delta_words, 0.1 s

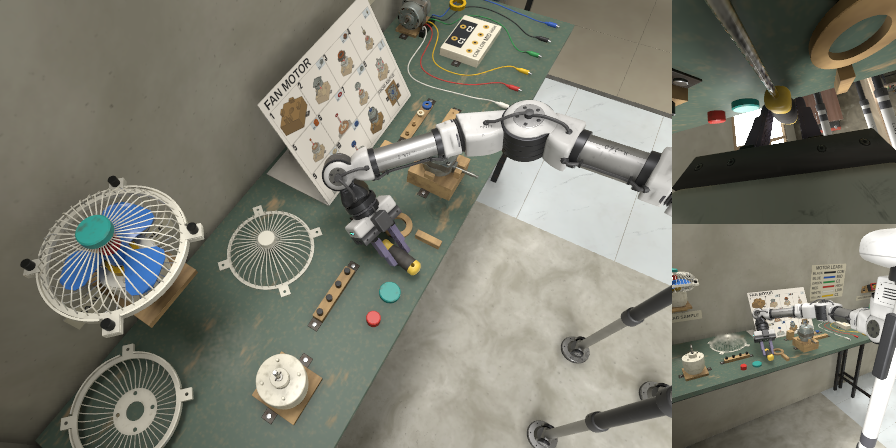R 79 877 424, 53 67 -52, 70 -1 71, 33. Base. Camera 913, -5 87 50, 100 6 0

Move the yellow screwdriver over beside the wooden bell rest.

R down 11 tipaway 0 close 32 B500500500
